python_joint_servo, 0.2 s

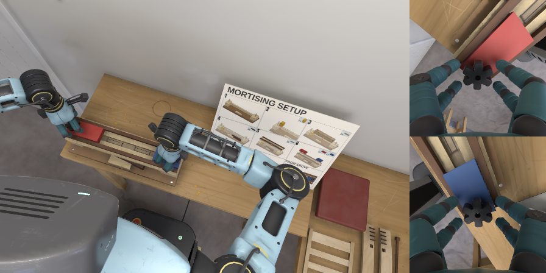R joints 65 25 -83 114 67 -95 110, 354 -25 924, 0 0 -100, 92 -40 0, 50, tips 19 -34 131, 19 33 131, -19 36 131, -19 -32 131. L joints 61 86 -78 128 -102 77 -93, 352 326 924, 0 0 -100, -72 -70 0, 49, tips 19 33 131, 19 -33 131, -19 -33 131, -19 32 131. Torso joints 748. Base. Camera 124 -131 1757, 37 4 -93, 30 -95 8
right.servo_j([1.130, 0.439, -1.452, 1.989, 1.176, -1.663, 1.922])
right.gripper.move(0.050)
right.move_thumb(0.019, -0.034, 0.131)
right.move_index(0.019, 0.033, 0.131)
right.move_middle(-0.019, 0.036, 0.131)
right.move_ring(-0.019, -0.032, 0.131)
left.servo_j([1.060, 1.494, -1.366, 2.228, -1.789, 1.353, -1.620])
left.gripper.move(0.049)
left.move_thumb(0.019, 0.033, 0.131)
left.move_index(0.019, -0.033, 0.131)
left.move_middle(-0.019, -0.033, 0.131)
left.move_ring(-0.019, 0.032, 0.131)
torso.move(0.748)
base.move(0.000, 0.000, 0.000)

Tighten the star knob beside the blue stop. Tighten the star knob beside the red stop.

right.gripper.move(0.047)
right.move_thumb(0.018, -0.032, 0.130)
right.move_index(0.019, 0.032, 0.131)
right.move_middle(-0.019, 0.032, 0.131)
left.gripper.move(0.048)
left.move_thumb(0.018, 0.032, 0.131)
left.move_middle(-0.019, -0.032, 0.131)
